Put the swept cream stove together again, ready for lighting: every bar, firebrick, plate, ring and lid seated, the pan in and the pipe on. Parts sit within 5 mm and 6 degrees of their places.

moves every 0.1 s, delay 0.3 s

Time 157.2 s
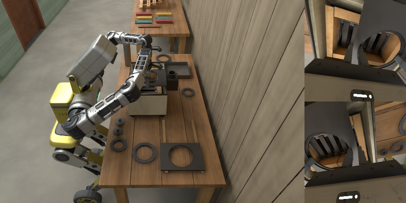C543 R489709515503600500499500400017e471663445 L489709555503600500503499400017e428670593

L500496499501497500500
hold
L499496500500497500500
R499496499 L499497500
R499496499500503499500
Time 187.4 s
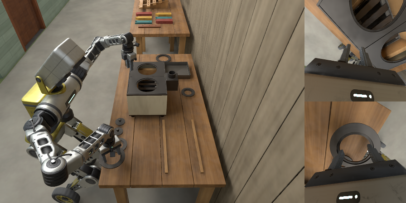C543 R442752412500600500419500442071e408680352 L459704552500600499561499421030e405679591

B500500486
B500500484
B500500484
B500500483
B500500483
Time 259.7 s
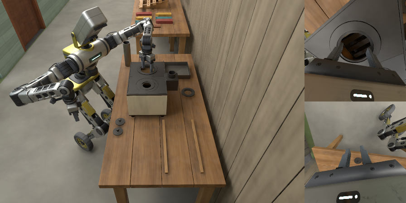C543 R393718453500600501462500592030e325686461 L487715566499600499572500431071e486665639

hold
L500499499500500501490
hold
hold
hold
L500495501
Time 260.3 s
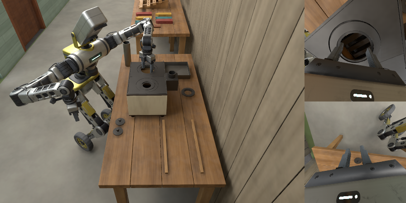C543 R393718453500600501462500592030e325686461 L487715565498600499572500431061e486665638

L500485501
L505473500499498499500
L513463499498495499500
L527467499495488498460e495489501
L544483498492480498500e497496504
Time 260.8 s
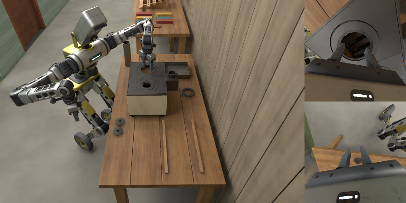C543 R393718453500600501462500592030e325686461 L488710566498600499572500431061e485663638

L555498498490476498500
L558507498489475498500
L558511498489474499500
L558513498489474500500
L558514497488475501500
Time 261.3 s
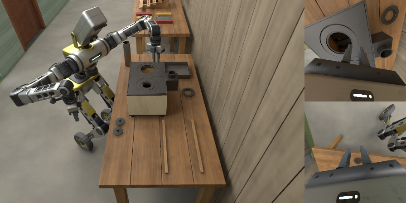C543 R393718453500600501462500592030e325686461 L512701565505599484592489462021e484663639

L558514497487475502500
L554521497487477503500
L549532498489480503500
L540544498491484502500
L528553498493488501500e506523494
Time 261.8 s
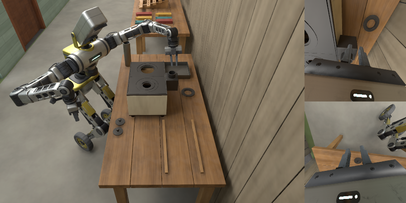C543 R393718453500600501462500592030e325686461 L540707564512594468599489507021e488670635

L520558498495491501500
L516560499496493501500
L513557499496494501500
L512551499496495501500
L510541499497496501500
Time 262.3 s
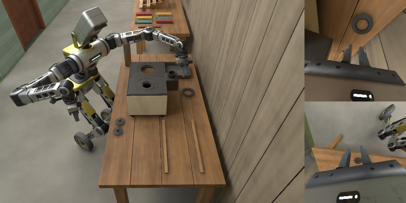C543 R393718453500600501462500592030e325686461 L557733564517590459595496532021e491684630

L507530500498497501500
L505517500
L502507500
hold
hold
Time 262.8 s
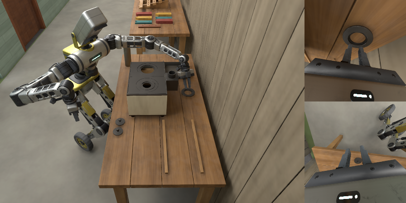C543 R393718453500600501462500592030e325686461 L563756563519588456592500539021e492696624

hold
L500508500
L500516500
L500518500500499500500
L500513500
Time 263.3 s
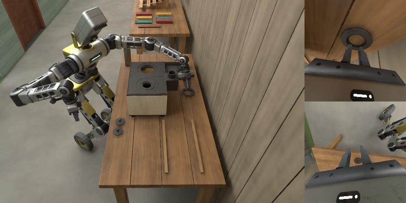C543 R393718453500600501462500592030e325686461 L563757564519588456592500539021e492696624

L500507501
L500503501501500500500
L498501506503500501500
L495500512506500502500
L493500519509500504500
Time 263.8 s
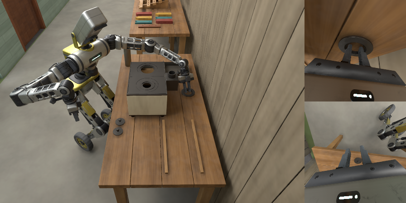C543 R393718453500600501462500592030e325686461 L563764564519588456592500540021e492700623

L491501523511500505500
L490502524512500505500
L490502524512500505500
L490502524512500505500
L490502524512500505500
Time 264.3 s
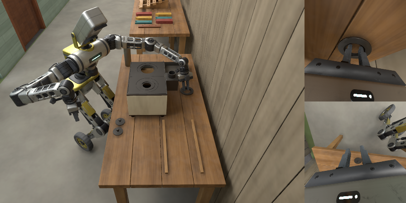C543 R393718453500600501462500592030e325686461 L560764572514594469592500540020e492696625

L490501523512500505500
L491501522512500505500
L492501519510500505500
L494501514507500503500
L497500508504500502500
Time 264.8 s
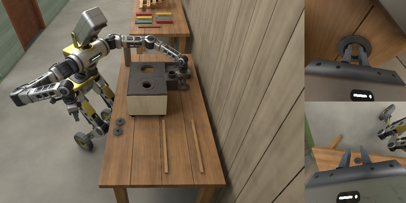C543 R393718453500600501462500592030e325686461 L554765586504600493592499540020e492693626

L499500502
L501500495
L502500491
L502500494
L501500497500500500514
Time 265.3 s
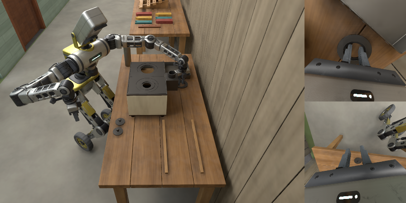C543 R393718453500600501462500592030e325686461 L552765590500600500592500540021e492693625

L501500500
hold
hold
hold
hold
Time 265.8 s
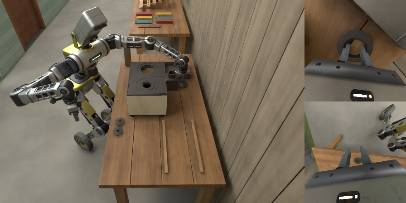C543 R393718453500600501462500592030e325686461 L553765588500600500592500540032e492694622

L500490500
L499477499
L497461498e498475510
L493451498
L489444496500500499500
L486441495
L483439494
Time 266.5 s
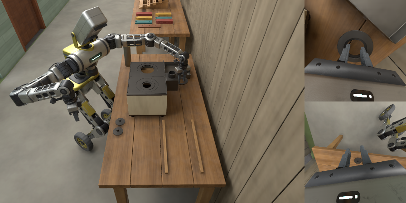C543 R393718453500600501462500592030e325686461 L551751587500600500592500540031e492685626

L480441494
L475444492500500499500
L469448489
L460456486501500499500e489476509
L453466484501500498500e489478510
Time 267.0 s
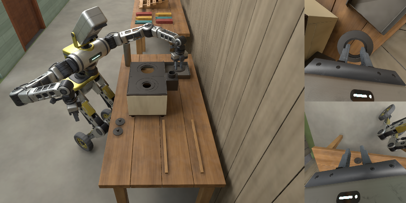C543 R393718453500600501462499592030e325686461 L541719584502600500592498540031e488670633

L447478482501500498500
L444488481501500499500
L442497480501501499500
L442503480500501498500
L447508482500500499500
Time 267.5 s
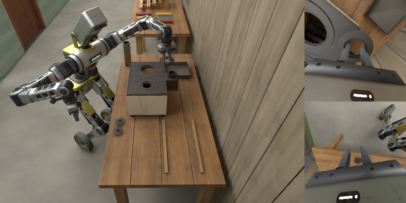C543 R393718453500600501462500592030e325686461 L512703574506600503592494540032e483660638

L454512484501500499500e498492491
L469515489e499494492
L484516494
L495510497
L499503499
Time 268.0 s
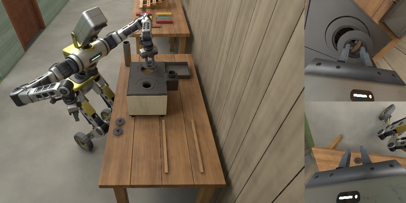C543 R393718453500600501462500592030e325686461 L489709566509600504592490539032e482656636

hold
hold
L500504499
L500507499
L499506499
L498503500500500501500
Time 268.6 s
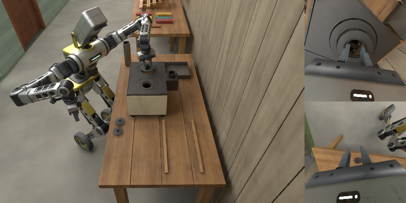C543 R393718453500600501462500592030e325686461 L488711565508600504592491539032e483657635

L497501499499500502500
L497501499498500504500
L498502499498500505500
L499503500498500506500
L500502500498500504500
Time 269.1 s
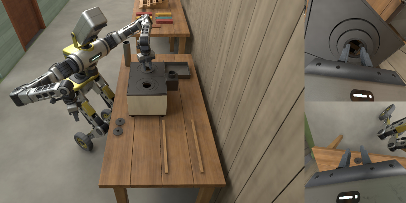C543 R393718453500600501462500592030e325686461 L487714565505600502592494539032e483659636

L501500501
hold
hold
hold
L500499500500500500490
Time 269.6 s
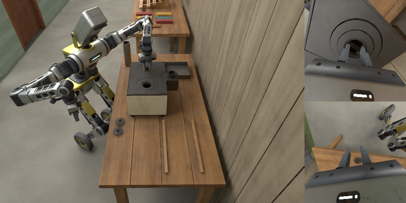C543 R393718453500600501462500592030e325686461 L487715565500600500592501539031e484661637

L500499500500500500490
hold
hold
R505500501 L500495500
R513500503 L500485500
R525507507 L501474504
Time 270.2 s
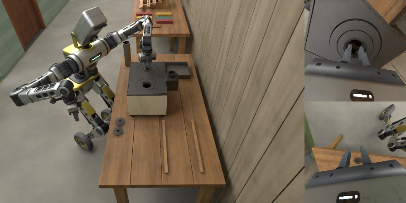C543 R393718453500600501462500592030e325686461 L488715565500600500592500539022e484660637

R537520510 L503465513500500500503
R545531513 L507472527500500500509
R549537514499499500500 L511491544
R550539514 L513509554e490520547
R551540515 L513517555e487524547
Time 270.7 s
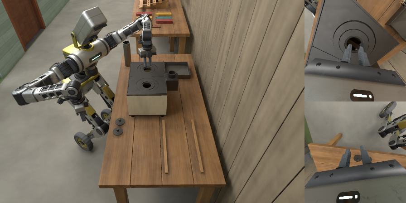C543 R406724457500600501462499592030e337680457 L488702569500600499592500539031e481658642

R549539514 L513520554e485529545
R545537513 L513522554e482532542
R537530511 L512521553
R527522507 L512519549
R517513504e518501503 L510516542
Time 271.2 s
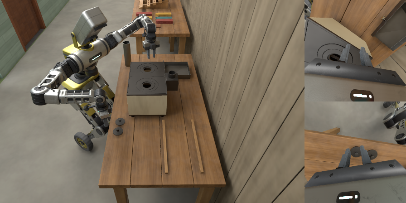C543 R435747465499600500461500592030e365678455 L496710601500600499592501539031e473672668

L507512532
R502500500 L505507519
L502503508
hold
hold
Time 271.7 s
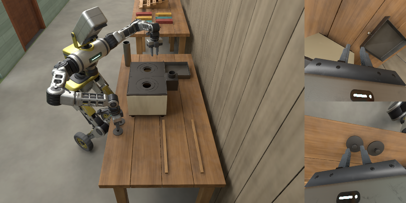C543 R442753468500600500461500592030e374679456 L500718620500600499592501539031e464685679

hold
hold
R500510500500499500500
R499520499
R499522499
R500517500
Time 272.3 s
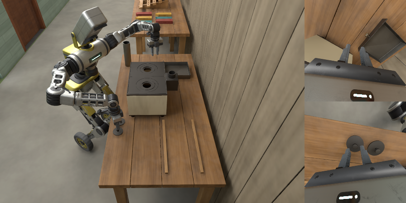C543 R443755468500600500460500592030e374680456 L500718622500600500592500539031e464686680

R500510500
R500503500500500499470
hold
R500500500500500500500
hold
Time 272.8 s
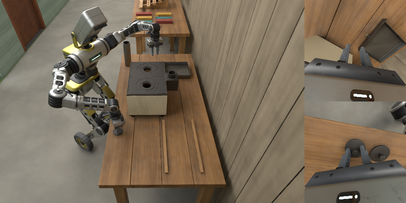C543 R442762467500600500460500592025e375684456 L500718621500600500592500539031e464686680

R500498500
R501489501
R503478503
R506464506
R508453509499500500500
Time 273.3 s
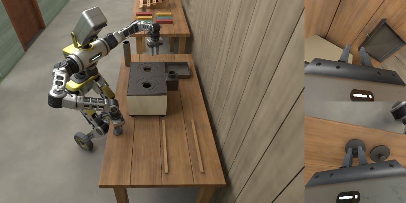C543 R442761467500600500460500592017e375683456 L500718621500600500592500539031e464686680

R512445513e506475506
R513443515499500500500e510472509
R514443516499500500500
R515443518499500499500
R518445521498500499500
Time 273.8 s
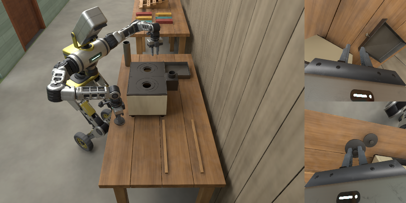C543 R447735473501600499460502592017e377672458 L500718621500600500592500539031e464686680

R522449524
R527456530498500499500
R531464535498500499500e533478529
R535475541497500499500
R539486544497500498500
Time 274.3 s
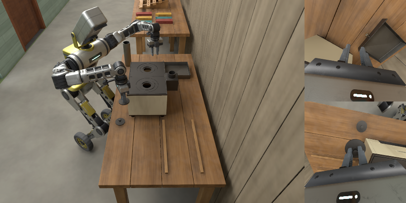C543 R458707486502600496460505592017e388659468 L500718621500600500592500539031e464686680

R540496545497500498500
R539503544497500498500
R536509541497499499500
R531513535498500499500
R520516522499500499500
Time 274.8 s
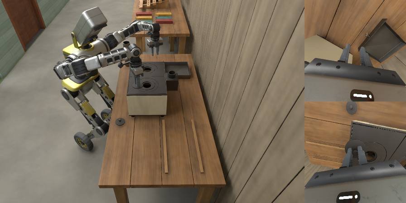C543 R481701512504599490460511591017e410655489 L500718621500600500592500539031e464686680

R510516510
R503510503500500499500
hold
R500499499 L500500500
hold
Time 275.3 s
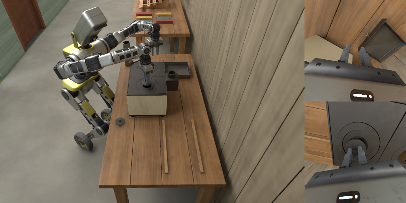C543 R488708521505599488460513591017e419659499 L500718621500600500592500539031e464686680

hold
R499505500
R499509500499500500500
R499508500
R499503502
